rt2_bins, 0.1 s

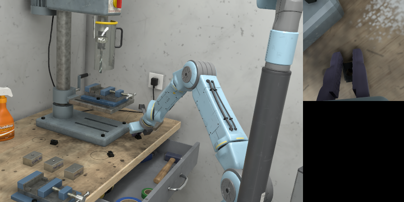R 737 -157 17, 63 -5 -77, -8 -100 1, 17. Base. Camera -382 773 642, 71 -63 -30, -64 -76 9

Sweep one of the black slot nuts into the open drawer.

0 118 128 128 128 131 149 196 128 128 128
